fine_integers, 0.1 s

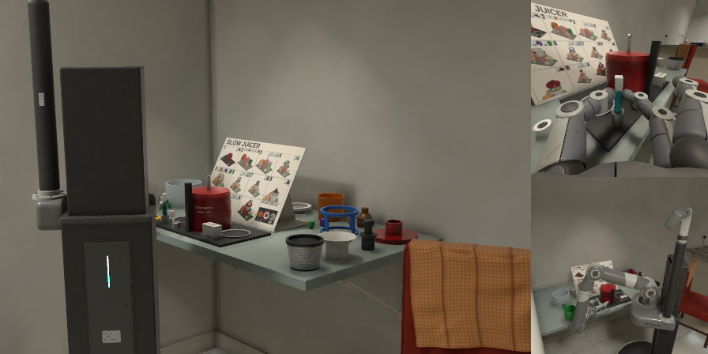R 454 -79 823, -20 -98 -1, -98 20 -2, 8, tips 0 -19 175, 30 96 176, 0 13 178, -30 108 170. Base. Camera -1870 -289 1317, 98 -6 -17, -6 -100 -1
45421,-7887,82279,10507,-13248,10688,847,0,-1885,17510,3034,9599,17606,0,1292,17762,-3034,10780,17043,0,0,0

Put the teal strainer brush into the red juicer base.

45422,-7868,82265,10532,-13252,10670,0,0,-1185,17210,3034,9571,17619,0,92,17263,-3034,10835,16999,-2,0,2
